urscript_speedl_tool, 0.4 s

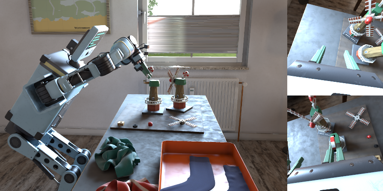R 25 304 1723, 54 83 -9, -15 -1 -99, 9. L 37 371 1934, 64 76 -9, -14 0 -99, 60. Base. Camera 573, 0 26 97, 100 1 0

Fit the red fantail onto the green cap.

speedl(in_tool([0.096, -0.002, 0.085, 0.01, 0.06, -0.04]), a=5) # right
rq_move(255) # right
speedl(in_tool([0.000, 0.000, 0.000, 0.00, 0.00, 0.00]), a=5) # left
rq_move(115) # left
set_base([0.000, 0.000, 0.000])
